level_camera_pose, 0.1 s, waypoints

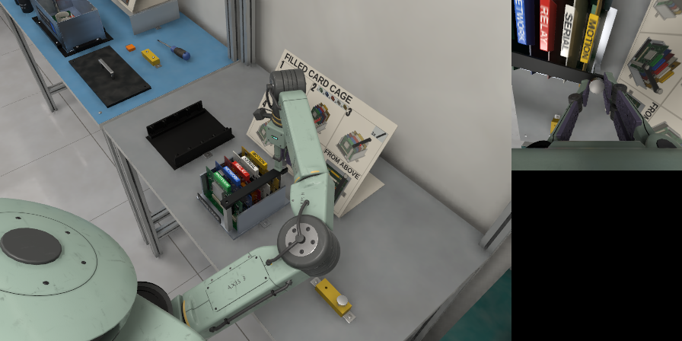R 68 831 745, 0 100 0, 58 0 81, 23. Base. Camera 989, 0 76 65, 100 0 0
R517708436500600500558500581023 B500500500

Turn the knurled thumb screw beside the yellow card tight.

R517708436500600499600500503000
